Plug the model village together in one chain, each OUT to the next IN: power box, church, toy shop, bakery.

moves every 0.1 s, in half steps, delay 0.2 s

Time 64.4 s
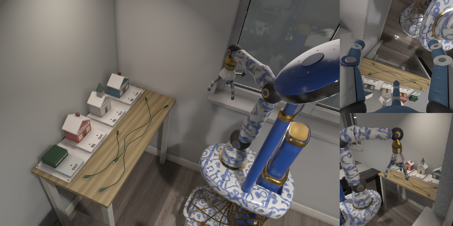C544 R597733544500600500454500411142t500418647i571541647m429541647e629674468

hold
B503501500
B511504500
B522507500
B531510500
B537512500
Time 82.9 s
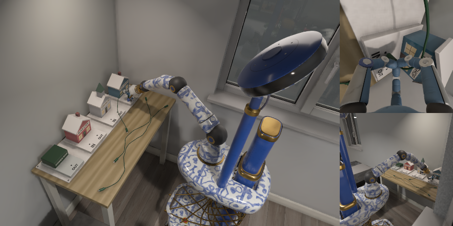C544 R452808609450572548461432562000t500493631i508504633m492504633e531718528

R509454481497502499500i484492487
R510466483497502499500
R509478485
R505488491499500498500
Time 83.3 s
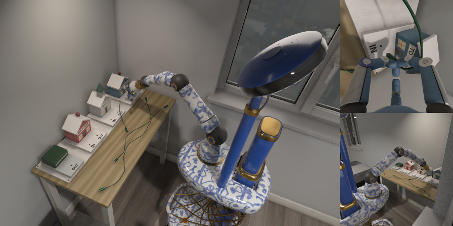C544 R454797605450573547461433563000t500493631i508503634m492503633e533709522

hold
hold
hold
R492524508496500502500
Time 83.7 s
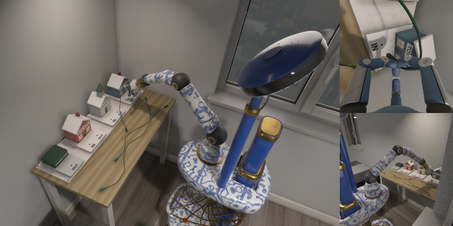C544 R455794603451573547461433563000t500493631i508503634m492503633e533708521

R486546513494500502500
R487552516494500501500
R493544514494500501500
R494532511494500502500
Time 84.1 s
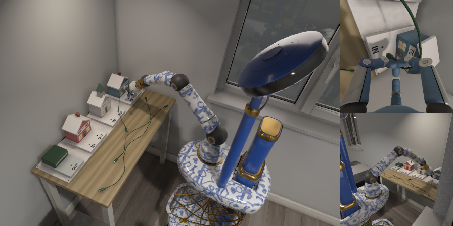C544 R453802606451575544461435566000t500493631i508503634m492503633e531714525

R498520510e497520512
R501510506e497510503
hold
hold
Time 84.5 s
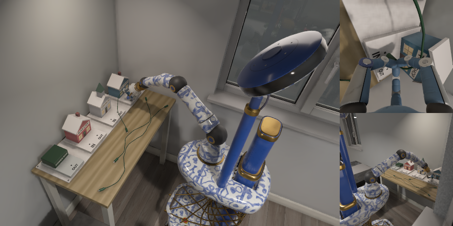C544 R452807608450575543462437567000t500493631i508503634m492503633e530719528

hold
R501500497
hold
R503502501
R502506504
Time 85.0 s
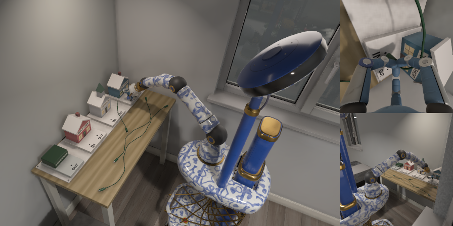C544 R452807607450575543462437567000t500493631i508503634m492503633e531719528

R500508504
R499508503
R499508503
R500508500
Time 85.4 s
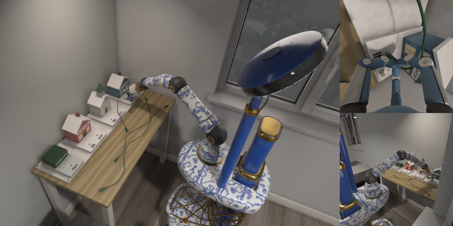C544 R452809608450575543462437567000t500493631i508503634m492503633e530720529

R500506500
hold
hold
R499510498t500509494i482491485m517491486
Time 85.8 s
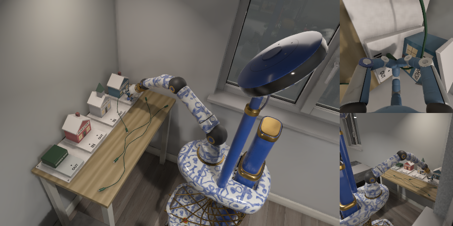C544 R452810608450575543462436567000t500493631i508504634m492503633e530720530

R499518498t500512491i479489480m520489481
R501522497m521489481
R502526499
R500528500
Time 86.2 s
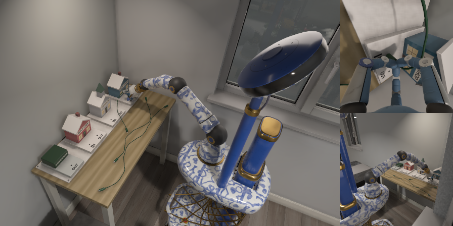C544 R452811608450575543462436567000t500494631i508504634m492504633e530721530

R500524500i478488480
hold
Rt500511491
R499514498
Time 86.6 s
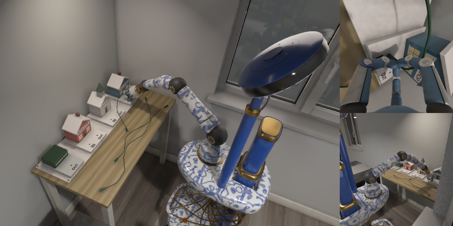C544 R452812608449574544462436567000t500494631i508505634m492505633e530722531

R499506498i478487479
R499506498
Rm521488480
hold
